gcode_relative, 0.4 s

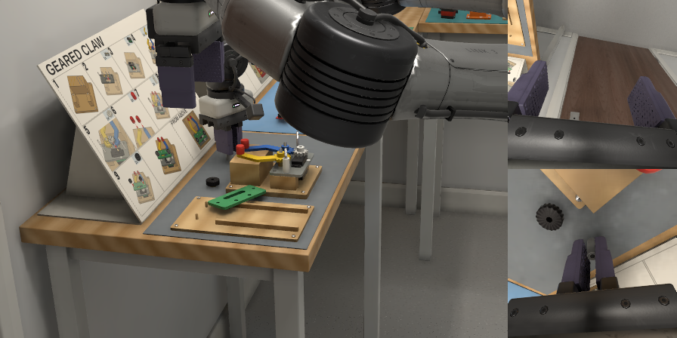R 638 -227 30, 0 0 -100, 50 86 0, 11. L 499 292 315, 0 0 -100, 0 100 0, 94. Camera 148 1203 605, 27 -88 -38, -96 -28 -4

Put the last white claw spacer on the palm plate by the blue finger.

T1 G91 G1 X-16.9 Y4.8 Z39.2 A0.0 B0.0 C-2.7 S6.9
